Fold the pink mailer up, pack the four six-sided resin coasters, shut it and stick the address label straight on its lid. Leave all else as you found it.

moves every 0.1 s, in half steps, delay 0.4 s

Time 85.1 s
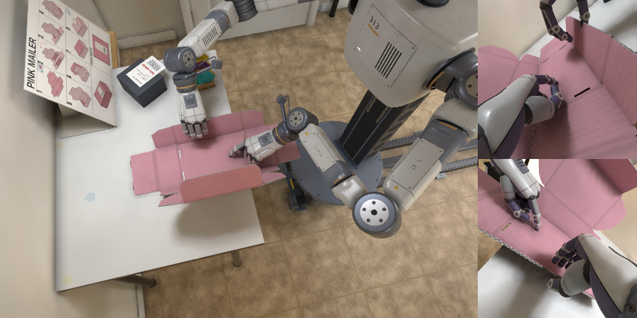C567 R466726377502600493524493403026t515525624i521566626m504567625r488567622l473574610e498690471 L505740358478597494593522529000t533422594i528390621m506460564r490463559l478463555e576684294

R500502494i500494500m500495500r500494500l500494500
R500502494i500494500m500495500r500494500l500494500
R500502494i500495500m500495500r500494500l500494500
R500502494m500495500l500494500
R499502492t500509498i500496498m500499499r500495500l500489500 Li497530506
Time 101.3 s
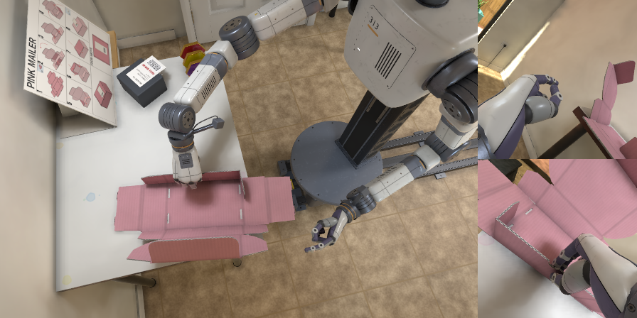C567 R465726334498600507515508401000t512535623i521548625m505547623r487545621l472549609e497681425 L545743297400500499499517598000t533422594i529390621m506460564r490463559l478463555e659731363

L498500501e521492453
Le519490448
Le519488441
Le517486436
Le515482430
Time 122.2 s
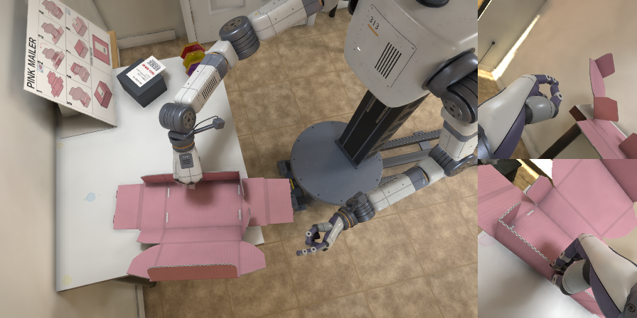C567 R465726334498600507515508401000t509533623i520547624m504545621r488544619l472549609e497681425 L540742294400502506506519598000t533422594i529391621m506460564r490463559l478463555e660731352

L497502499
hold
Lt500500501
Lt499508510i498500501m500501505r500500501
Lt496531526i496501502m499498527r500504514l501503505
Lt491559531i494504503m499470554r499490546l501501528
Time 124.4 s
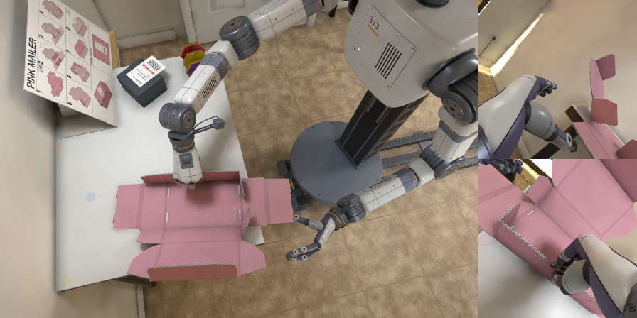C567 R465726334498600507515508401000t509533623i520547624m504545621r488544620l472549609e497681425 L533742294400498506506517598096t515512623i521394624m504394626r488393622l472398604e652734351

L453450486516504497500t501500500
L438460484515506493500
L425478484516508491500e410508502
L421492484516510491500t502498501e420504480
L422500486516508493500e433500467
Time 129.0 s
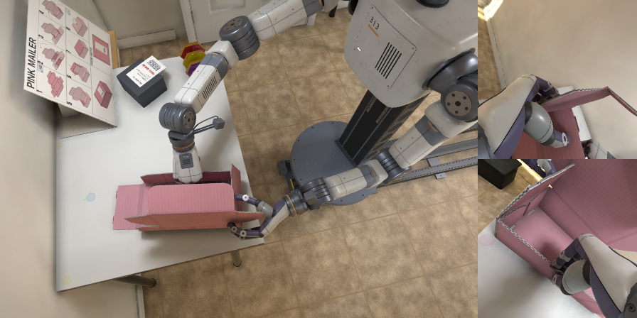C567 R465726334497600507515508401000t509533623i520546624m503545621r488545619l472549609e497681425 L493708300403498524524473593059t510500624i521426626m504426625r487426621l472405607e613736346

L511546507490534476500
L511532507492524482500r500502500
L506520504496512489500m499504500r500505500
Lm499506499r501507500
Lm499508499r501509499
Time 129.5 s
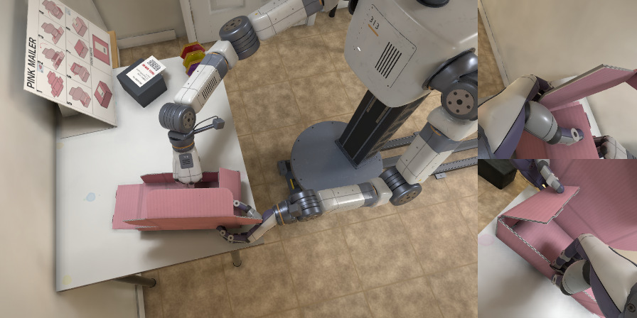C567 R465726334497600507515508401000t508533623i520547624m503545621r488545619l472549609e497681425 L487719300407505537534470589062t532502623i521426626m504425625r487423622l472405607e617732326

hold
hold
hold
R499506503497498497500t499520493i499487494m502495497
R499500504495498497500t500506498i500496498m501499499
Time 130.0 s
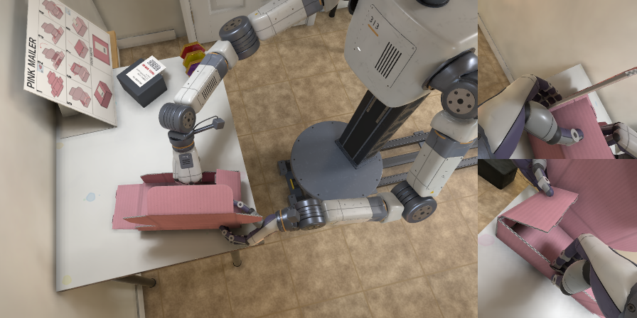C567 R465726334498600507515508401000t508533623i520547624m503545621r488545619l472549609e497681425 L489722301412514546541470586062t532502623i521426626m504425626r488425622l472405607e620728315

Rt500499500i500501500m499501500r500501500l500501500
R501496502t499497500i500504501m497503500r500504500l500504500
R502474499t500496500i500506500m498506500r500507500l499506500
R500448500499502498500t503484500i499524500m498522502r499523502l499522501
R502428499496512499500t506477499i499526500m499523503r499525503l500526500
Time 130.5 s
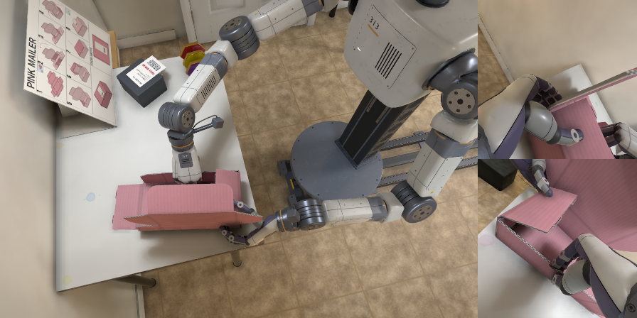C567 R465726334498600506515506401000t509533623i521547625m505545622r488545619l472549609e497681426 L489722301412514546541471586062t532503623i521426626m503427626r488427622l472405607e620728315

R509424501492526502500t507478499i500520500r499518502
R523430499489546504500t503495500i501509500m500511501r501507500l501510499
R537446498484560503500t501507501m502508501r500507500l501504499
R551464494482568504500
R558478490481570506500i500501500
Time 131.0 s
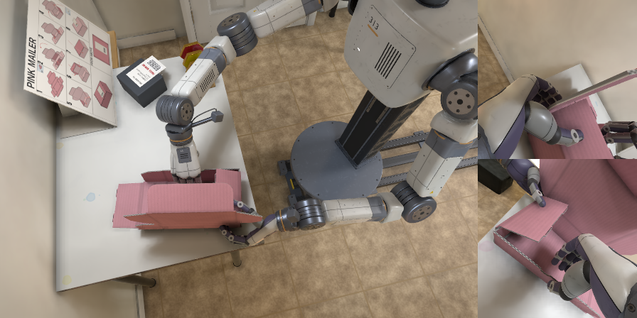C567 R465717334499600504513504401035t512516624i520568625m502565624r487566621l471569610e495679428 L489722301412514546541471586061t531503623i521426626m503428626r488428622l472405607e620728315

R562492484479568507500l500501500
R563500480477568507500
R564510477477568507500
R563514475475568508500
R562522476475568508500
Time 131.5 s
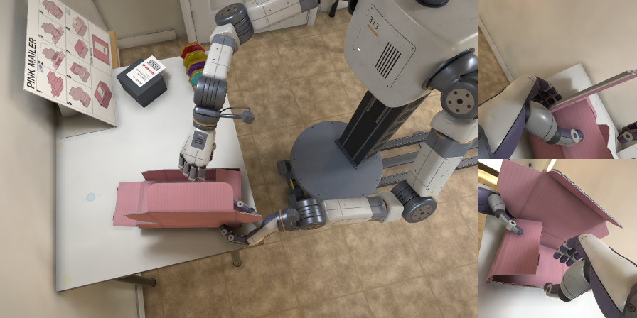C567 R475704332493599493463491408047t515515624i521577625m504578625r487577622l473580609e494681438 L489722301413514546541471586061t531503623i521426626m503428626r488428622l472405607e621728315

R559530474475568508500e557542423
R550538473475566506500e564538418
R540544474477564506500e567532421
R515544480483550506500e547516443
R489542487489536504500e521498468
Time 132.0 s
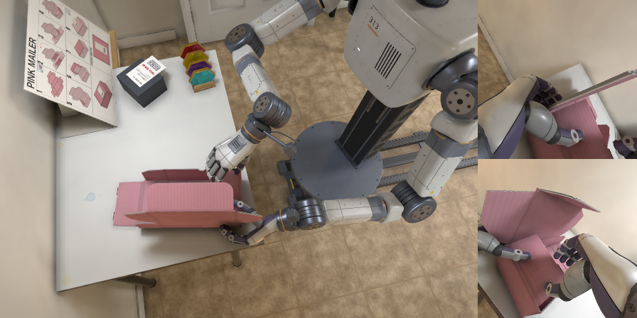C567 R491706326477595480419470449047t515515624i521578625m504578625r487578622l472581609e502693427 L489722301413514546541470586061t531503623i521426626m503428626r488428622l472405607e620728315

R468538493495518497500e503496491
R463536497498504488500r500501500e496502508 Lt498499500m501495499r499495500
R468534498503494465500e491504518 Lt501500500m502491500r498490500
R476534497507488443500e490500516 Lm502491500r498489500
R482536495506484435500e491500511 Lm500499500r500497500
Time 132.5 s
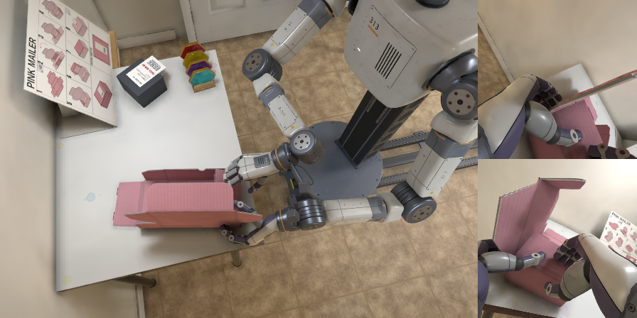C567 R497716321462590478408460498047t515515624i521578625m504577625r487578622l472581609e514699411 L489723301413515546541470586059t528502623i521426626m503429625r488429622l472405607e620728315

R486538496505486439500t500501500 Li499501499m499503500r501503500
R493526498504490461500m501500501 Li499502499m499504500r501505500
Li499503498
R500502500499500498500t499502500 Lm500503500r500502500
Rt499503500 Li500501500m500503501
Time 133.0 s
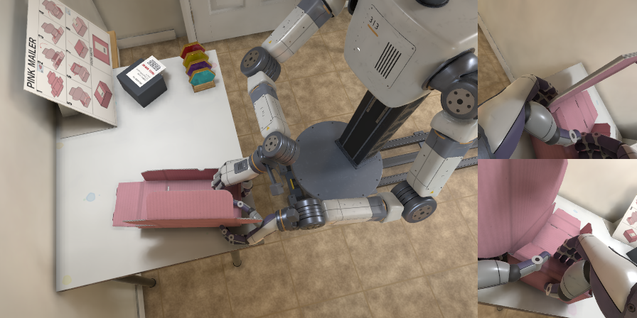C567 R492723320488597479401487495048t515515624i521578625m504578625r487579622l472581609e513699413 L489723302413515547541470586063t527501623i521425626m505421625r486420621l472405607e621728315

Rm500498500 Li501500501m500504501
R501506502497500497500t500501500i500496500m500498499r500495500l500494500 L505494503501500502500i502501502m500504500
R502514508492498490500 L515484506499502504500i501499501m500504499
R504520511491498486500t501500500i500496500r500498500l500494500 L517480507500502506500i500499500m500504498
R508520510492498488500i500496500r500501500l500494500 L509486503501502504500m500502497
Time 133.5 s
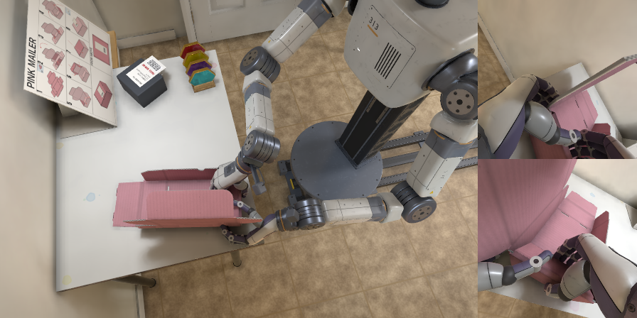C567 R491727320512597480401510490049t515514624i521578625m505580626r487579622l472581609e513699413 L489723301413515547541470586060t527501623i520428624m504425625r487425621l472405607e621728315

R510516505496498493500i500496500l500494500 Lm500500497
R511510501t500508499i500498500m500498500r500499500l501500500 Lt502500500m500498498
R511506501499500498500l500502500 L500502500m500497501
R509504501t500508499i500498500m500497500l500501500 Lm500498502
R508502499502500499500t500505500i500496500m500497500r500499500l500498500 Lt502500500m500499502
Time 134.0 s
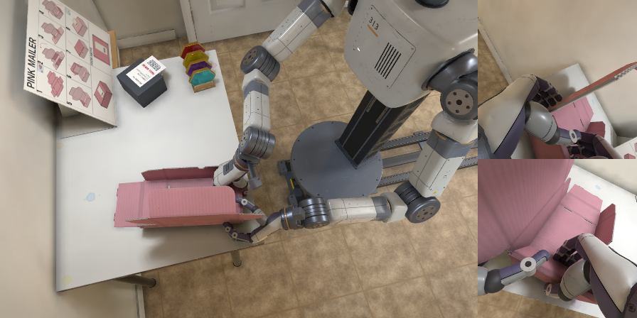C567 R492730321519595475402517488046t515514625i521573625m505578625r487576622l472573609e513702417 L492720303413512548543471586059t527501623i521427625m504429625r487425621l472405607e623728315

R506502500505500503500t500504500m500497500r500499500
R508500498509500503500t500504500i500495500m499497500l500497500
R508500498515502506500t500505499i500495499m499497499r500498500l500497500 Lt502500499
R505498496517502507500t500506499i500493499m500496500l500497500
R503498497518500509500t500507499i499493499l500497500e498474473 Lt502500500
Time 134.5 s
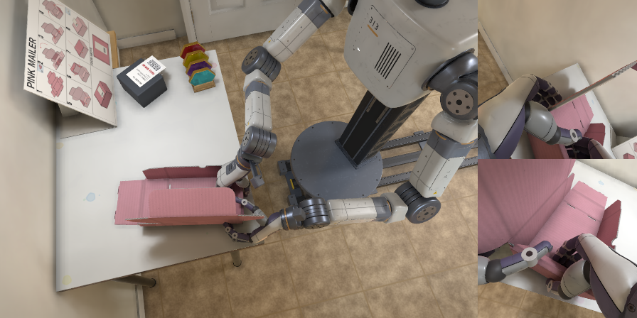C567 R495732322521595475402518488034t515523624i521571625m505574625r487575622l472571609e514704418 L492720302413512548543471585060t529501623i521426625m504426625r487425621l472405607e623728315

R503496497517500507500t501507499i499492499m500497500r500498500e490466476
R502496499515502506500t501509498i499492498m500497499l500498500
R502498499510502505500t501510498i500491498m500496499r500498499l500498500e495478485
R502498499505500503500t501511497i500491497r500498499l500498500
Rt501511498i500491498m500497500l500498500
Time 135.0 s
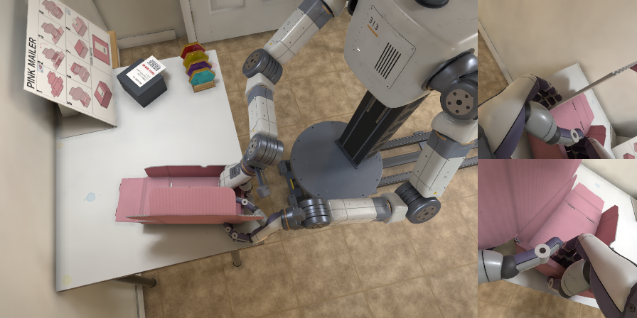C567 R496732321516598487402515490026t515527624i521567626m504569625r487572622l472567609e514700412 L492720302413512548543471585060t532502623i521426625m504426625r487425621l472405607e623728315

R498500501t501511497i500490497l500498500
Rt501512497i499489497m500497500 L500500500
Rt502513496i499487496m500496499r500499500l500498500
Rt502514496i499487496m500496499
Rt502515495i500486496m500496498l500498500
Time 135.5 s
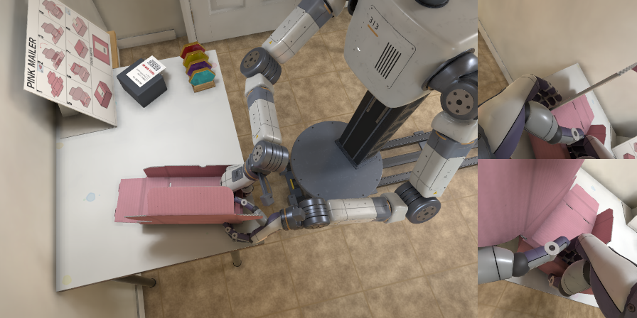C567 R496731321513599494401512492018t515532623i521564625m504565624r487570621l472563609e513695409 L492720302413512548543471585060t533502623i521426625m504426625r487425621l472405607e623728315

Rt502516495i500486496m500496499r500499500
Rt502516494i499485495m500495498
R503498501t502517494i499484495r500498500l500499500 L502498499
Rt503518493i499484494m500495498
Rt503519493i499483494m501494498r500498500l500499500
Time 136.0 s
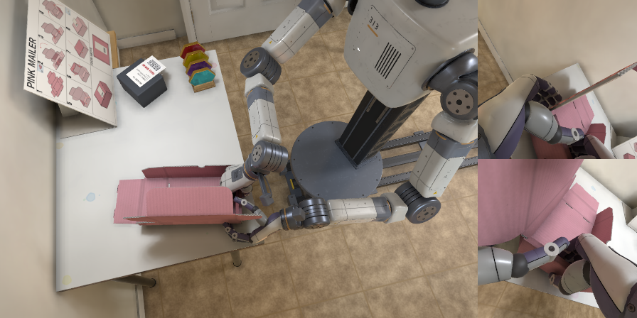C567 R496731321513599494401512492013t515535623i521562625m504563624r487569621l472561609e513695409 L492720302413512548543471585060t533502623i521426625m504426625r487425621l472405607e623728315

Rt503520492i499482493
Rt503521491m500494498r500498500l501499500
R500500500498500501500t503523491i499481493m500493498
R501500502489500499500t503523491r500498500l500499500
R499500504481500500500t504524490i499480492m500492497r500498500l500499500
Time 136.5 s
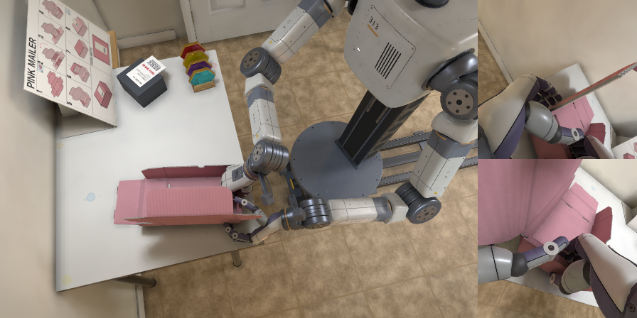C567 R497731322513599494401512492010t515536623i521561625m504561624r487566621l472559609e513695409 L492720302413512548543471585060t533502623i521426625m504426625r487425621l472405607e623728315

R499500504477500499500t504525489i499478491m500491496r500498500l500498500
R499498504477500501500t504526488i499477490r501497500
R501500502485500501500
R500500500494500500500t505528487i501477490m501491497r500497499l500499500
hold
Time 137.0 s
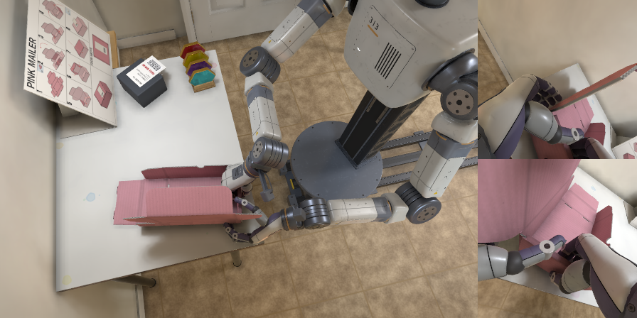C567 R497731322512598488401511491008t515537622i521561626m504560624r487564621l472558609e512697412 L492720302413512548543471585060t533502623i521426625m504426625r487425621l472405607e623728315

hold
hold
Rt502515495i502488496m500496499
Rt500501500i501500500m500501500
Rt500498500i500502500m500502500r500503500l500503500
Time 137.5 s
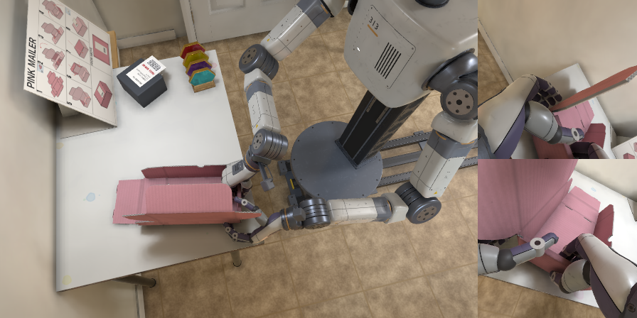C567 R496731322512597477401510490006t515538623i518559625m504559624r488560620l472556609e512701417 L492720302413512548543471585060t533502623i521426625m504426625r487425621l472405607e623728315

Rt500497499i499504499m500504499r500505500l500505500
Rt500498499i499503499m500504499r500505500l500505500
Rr500501500
Rm500501500
hold
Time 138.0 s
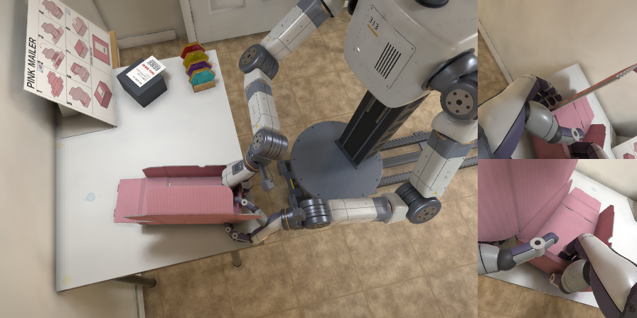C567 R496731322512597477401510490013t515533624i517562626m504562625r488561620l472557609e512701417 L492720302413512548543471585060t533502623i521426625m504426625r487425621l472405607e623728315

L500506506494502502500
Rt500502499 L496514514486504502500
R504484499502502506500 L495516516484504503500
R510456499504506518500m500499501 L497510509
R511430501504506520500t501500501i504499500m501502501r500498502l500502500 Li499500500m500501501
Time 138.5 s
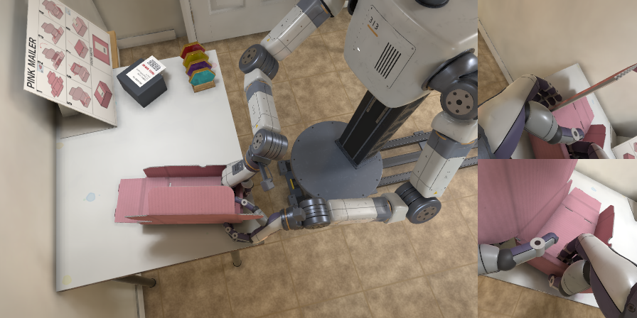C567 R497731322512597477401510490019t514531623i516565625m503565624r488563620l472562609e512701417 L492720302413512548543471585060t533502623i521426625m504426625r487425621l472405607e623728315

R506416506t501504500i504497499m501500500e484464484 Lm500501500
R498428532t502510498i503494499m501498499 Lt501500500
R489454571t501510498r500497499e460484551
R485482597500500500500t500494502i501503501m500500501r500504500l500505500e442478586
R485498608r500505500e443476603 Li501501500
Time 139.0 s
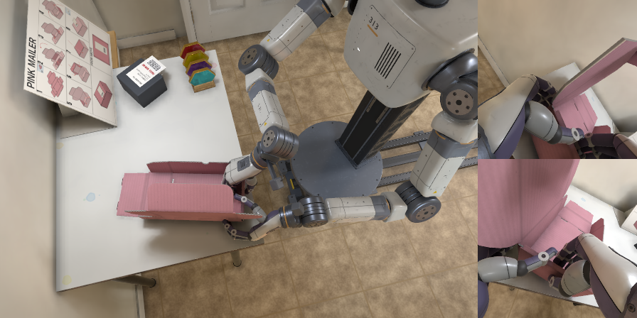C567 R498721322502598479400500494021t515529624i519565625m504566625r487563621l472563609e511698414 L491723305414514549545479586060t533502623i521426625m504426626r487425621l472405607e624728316

R485512597t499491502e464494596 Lt501499499
R489526577e486512578 Li501501500
R495540548e496518554 L500500500
R497548518
R499540492
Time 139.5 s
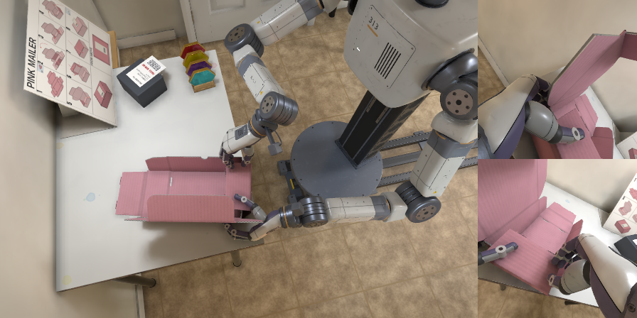C567 R495713342501598479400499494020t515530625i521565625m504565625r488565622l472568609e501692428 L491723305414514549545479586060t534502623i521426625m504427625r487425621l472405607e624728316

R502522474 Lt499500501i499501500
R501510464t501501500 L500506500490500501500
R500506460 L496514501473504502500t498500500i498501499
R501502470 L495522504463508504500
R501500485m500501500 L496526506459510503500
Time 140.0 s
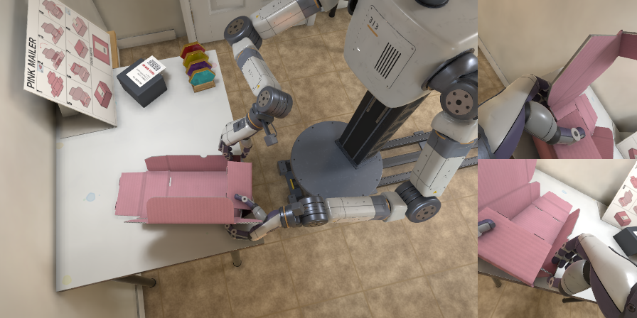C567 R494722349501598479400500494023t514527625i521565625m504565625r488566622l472568609e500695440 L491722305414514549545479586060t536501622i522426625m504427625r487425621l472405607e624728316

Rt501502499 L496530508467508502500i501501500
R500502494 L496528508481504500500t488502503i503501501
L497510505506498500500i504502502
Rt502501500i500498500 L499478503534492502500e495514525
Rt503501500 L499462503542490505500i502504500e492514526
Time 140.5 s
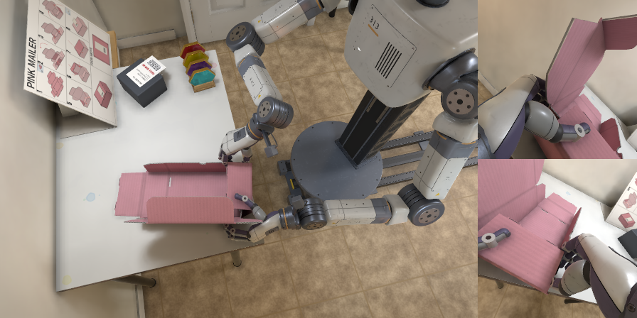C567 R495723343501598479400500494024t514527625i521567625m504565625r488566622l472568609e501695434 L491724305415522549550502586057t548498619i519426625m504427625r487425621l472405607e625727313

L499468503525494505500i499506499e493508517
Ri499499500 Li497503498
Li495500498
Ri500501500 Li495497498
L500500500i496497499
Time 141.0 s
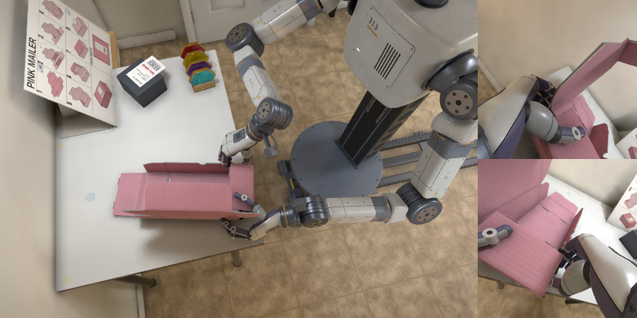C567 R494723342501598479400500494022t515528624i521565626m504566625r488566622l472568609e501695433 L491719305414513549547486587059t535501622i524427626m504427625r487425621l472405607e624728314

Rt500502500 Li500497500
Li503500501m501500500
Li503501501
Rt500501500 Lt480499502i502502501m501501500
Rm500499500 Lm500502500
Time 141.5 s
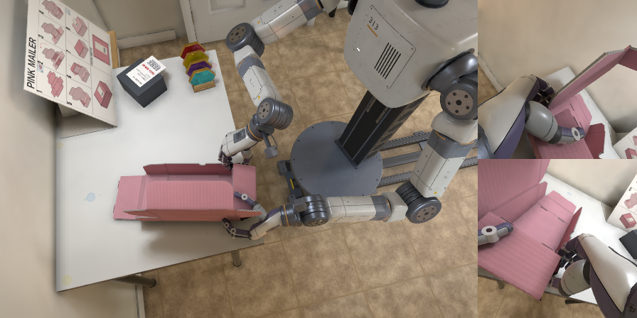C567 R495723342501598479400500494023t516528624i521566626m504566625r488566622l472568609e501695433 L491719305413513548547486587060t535501623i517425624m504426625r487425621l472405607e624728315

Rt499500500 Lt474497500i502503500m499503500
Lt475496498i502504500m499503500
Lt478496497i502505500m499503500
L500504500500500500500t482497497
L500508500t489498498i499503499m500501499
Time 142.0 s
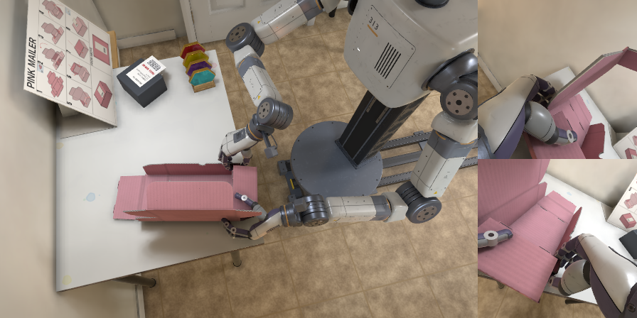C567 R495723342501598479400500494022t516529624i521566626m504566625r488566622l472568609e501695433 L491719305413513548547486587059t518500624i521425626m505426625r487425621l472405607e624728315

Rm501499500 Lt496499499i497502499m501499499
hold
Lt509501500i499498500m501499500
Lt514501500i501496500
Ri500499500m500498499 Lt515502500i502496500
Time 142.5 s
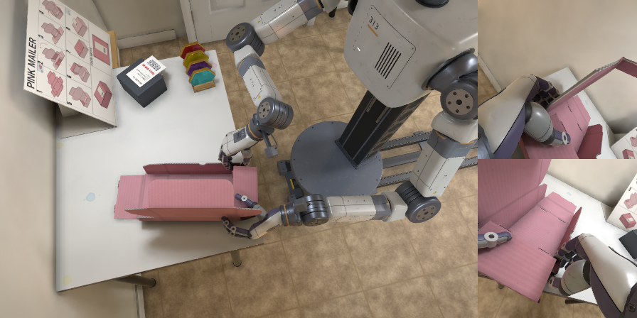C567 R495723342501598479400500494022t515528624i521566626m504566626r488566622l472568609e501695433 L491717305413511548547485587056t508499624i522428625m503428625r487425621l472405607e624728315

Lt505501500
Lt495500500i500501500m499500500
Rt500499500i500501499m500500499r500501500l500501500 Lt492499500i499502500
R498490501t500486500i500514499m500513500r500511500l500512500 L500504500t488499500m498501501
R497476503t500482500i500516500m500516500r500511500l501512500 L500508500t486498500i500502500
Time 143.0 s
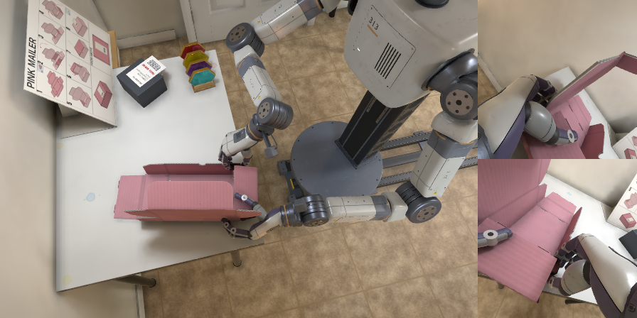C567 R495723342501598479400500494022t515528624i521566626m504565625r488566622l472568609e501695433 L491718305413512548547486587060t524500624i522424625m505426625r487425621l472405607e624728315

R494458506503498501500t500488500i500511501m500516500r500511500l500510500 L501510502t487498500i500503500m500502501
R490448509506494504500i500503500m501511499 Li500504500m501502500
R480454509508480506500t500501500m500503500l500502500 Lt490497499i499504500m503502499
R466470507511458509500m500497501e471460535 Lt491500498m503502498
R458484505512442511500e471460552
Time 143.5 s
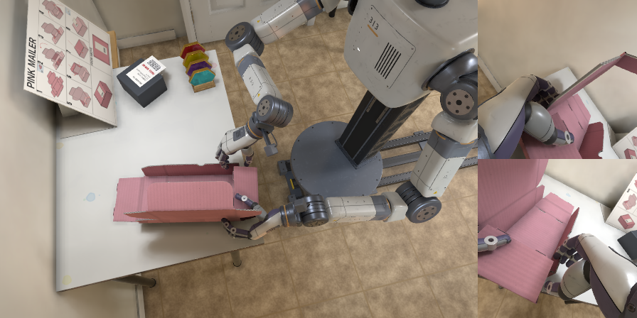C567 R494720343501598479400500493049t515514625i521579625m504578625r488576622l473579609e501695433 L491719305413512548547486587059t514500625i521425625m503426626r487425621l472405607e624728315

R454490502509432510500e474466561
R456496500507428508500e480474561
R453498498505426509500m500499500
R451502497505426509500 Lt502500500i501497499m496497501
R448504496504426507500 Lt503500500i502495499m497498501
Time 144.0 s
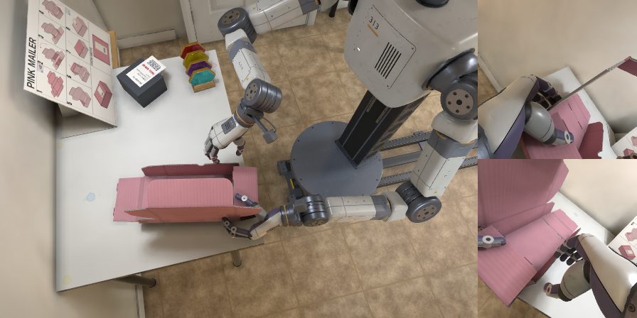C567 R488711345499599487406495467051t515514625i521579625m504581625r487580622l473582609e496686439 L491719305413511548547486587057t514500624i520428626m506428625r487425621l472405607e624728316

R448508496502428506500 Li502494500
R450508495502432506500 Lt499500500i501498500m501501500
R454514496501434504500 Lt495499501i499502501
R463520495501436502500 Lt492497500m502502499
R473520496498454501500 Lt490496499i499503500
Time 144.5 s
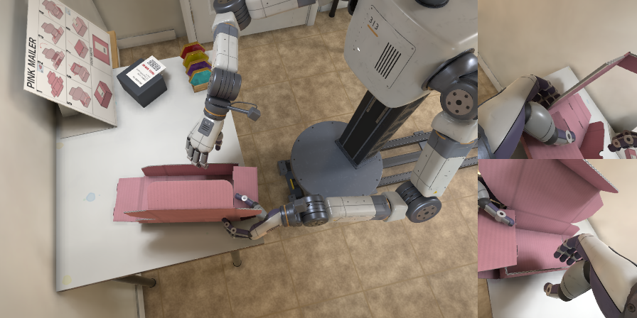C567 R475711345499600493451494413050t515514625i521579625m504580626r487580622l473582609e492680451 L491719305413512548547486587060t518500624i522424625m503425625r487425621l472405607e624728316

R489510497498478501500 Lt487498499m501503499
Lt486497499i500502500m500502500
Lt486495499i499502500m498502501
R500502500500500500500
hold
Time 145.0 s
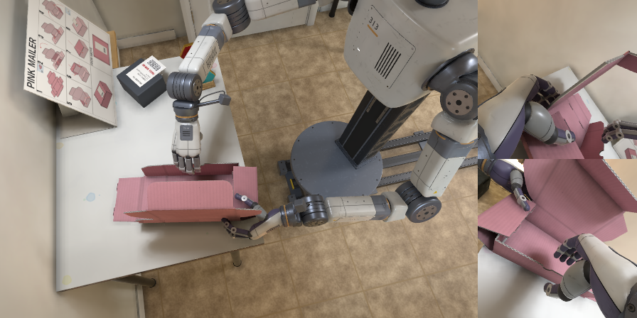C567 R466714344500600493497493400050t515514625i521579625m504580626r487580622l473582609e491678448 L491719305413512548547486587059t517499625i521425626m505426625r487425621l472405607e624728316

hold
Lt502502500i501499500m501498499
Lt503503500m502497499
R497502499 Lt503503499m502497498
Lt499502499i500501500m500499500
Lt495501499m499501501
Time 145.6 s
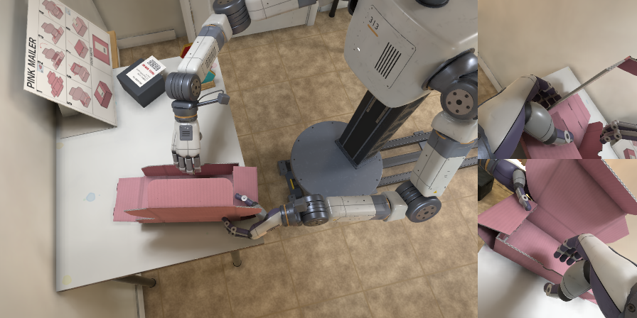C567 R466715344500600493500493400050t515514625i521579625m504580626r487580622l473582609e492678447 L491719305413511548547485587057t514499624i520427625m503427626r487425621l472405607e624728316

Lt491500499
Lt488498499
Lt487497500i500502500m500501500
R497504499t500505500i500495500m500495500r500495500l500496500 Lt487495500i500503499
R495518497502498499500 Lt488494501
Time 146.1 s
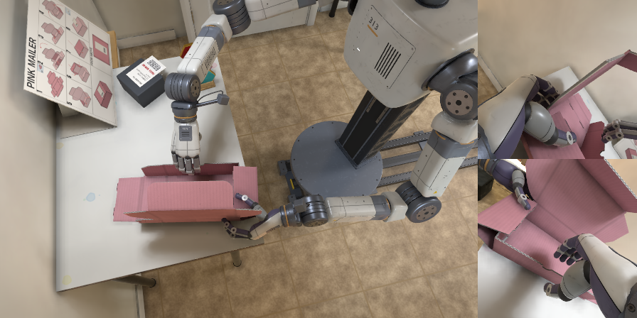C567 R465715344500600493500493400050t515514625i521579625m504580626r487580622l473582609e492679447 L491720305413512548547486587061t518501624i521426626m504425625r487425621l472405607e624728316

R492530494t500505500i500495500m500495500r500495500l500496500 Lt490494501i500503499
R491538492504498501500t500504500i500496500m500495500r500495500l500496500 Lt492495500
R491538492504498501500t500504500i500496500m500495500r500495500l500496500
R491534492504498501500t500504500i500496500m500495500r500495500l500496500
R492530494t500505500i500496500m500495500r500495500l500496500
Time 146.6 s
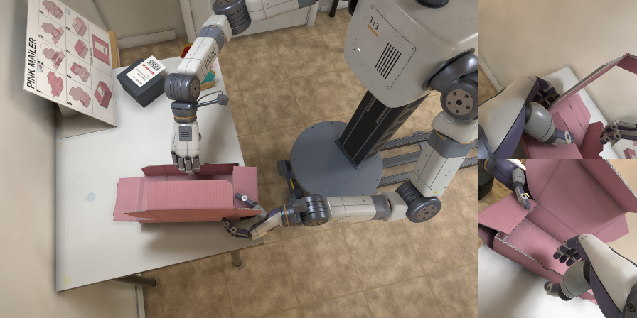C567 R465716344500600493500493400043t515517625i521576625m504576626r487576622l473579609e492679447 L491719305413512548547486587059t515500625i521427625m504426626r487425621l472405607e624728316

R494518496504498501500t500505500i500496501m500495500r500495500l500495500
R499508496506500500500t500505500i500496501m500494500r500495500l500495500
R500500494506500500500t500505500i500495500m500494500r500495500l500495500
R501500496506500500500t500505500i500493500m500494500r500495500l500495500
R499500496506500500500t500505500i500493500m500494500r500495500l500495500
